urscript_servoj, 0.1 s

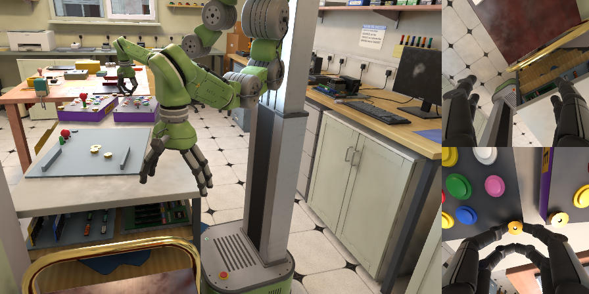R joints 50 42 9 53 129 126 109, 436 -663 71, -6 -12 -99, 91 -41 0, 18, tips 20 -17 145, 18 17 145, -18 4 140, -18 -5 140. L joints 38 -12 82 45 115 154 -142, 416 462 139, 0 0 -100, 79 -62 0, 126, tips 18 74 147, 18 -74 147, -18 -74 147, -18 74 147. Torso joints 747. Base. Camera 536 1050 494, -33 -85 -41, -94 34 3
servoj([0.8680, 0.7275, 0.1639, 0.9307, 2.2434, 2.1980, 1.8946]) # right
rq_move(220) # right
set_thumb([0.020, -0.017, 0.145]) # right
set_index([0.018, 0.017, 0.145]) # right
set_middle([-0.018, 0.004, 0.140]) # right
set_ring([-0.018, -0.005, 0.140]) # right
servoj([0.6694, -0.2095, 1.4242, 0.7933, 2.0059, 2.6862, -2.4697]) # left
rq_move(0) # left
set_thumb([0.018, 0.074, 0.147]) # left
set_index([0.018, -0.074, 0.147]) # left
set_middle([-0.018, -0.074, 0.147]) # left
set_ring([-0.018, 0.074, 0.147]) # left
set_torso([0.747])
set_base([0.000, 0.000, 0.0000])

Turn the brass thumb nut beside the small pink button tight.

servoj([0.8663, 0.7851, 0.1177, 0.8989, 2.1816, 2.2717, 2.3411]) # right
rq_move(250) # right
set_thumb([0.019, 0.016, 0.125]) # right
set_index([0.019, -0.028, 0.112]) # right
set_middle([-0.018, -0.028, 0.115]) # right
set_ring([-0.018, 0.027, 0.115]) # right
